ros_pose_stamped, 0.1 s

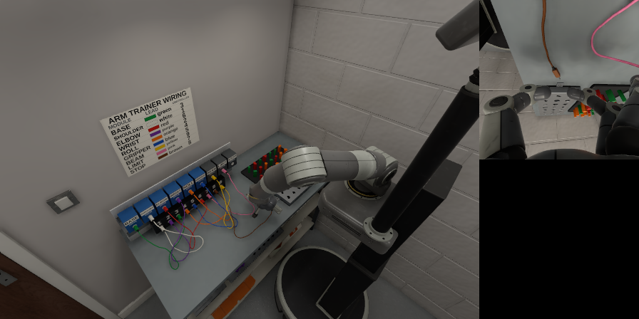R 399 152 82, 15 -49 -86, 99 12 10, 27, tips 0 -26 157, 30 125 156, 0 24 160, -30 124 157. Base. Camera -53 759 1084, 56 -49 -67, -68 -74 -2
pose: {position: {x: 0.3991, y: 0.1522, z: 0.0822}, orientation: {x: 0.649, y: 0.714, z: -0.135, w: 0.225}}
gripper: {position: 0.0267}
thumb: {thumb_x: 0.0000, thumb_y: -0.0261, thumb_z: 0.1574}
index: {index_x: 0.0303, index_y: 0.1246, index_z: 0.1565}
middle: {middle_x: 0.0000, middle_y: 0.0238, middle_z: 0.1597}
ring: {ring_x: -0.0303, ring_y: 0.1243, ring_z: 0.1571}
base: {forward: 0.0000, left: 0.0000, turn_left: 0.000}

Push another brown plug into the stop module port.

pose: {position: {x: 0.4044, y: 0.1386, z: 0.0721}, orientation: {x: 0.658, y: 0.707, z: -0.142, w: 0.219}}
gripper: {position: 0.0264}
thumb: {thumb_x: 0.0000, thumb_y: -0.0268, thumb_z: 0.1577}
index: {index_x: 0.0303, index_y: 0.1246, index_z: 0.1564}
middle: {middle_x: 0.0000, middle_y: 0.0245, middle_z: 0.1596}
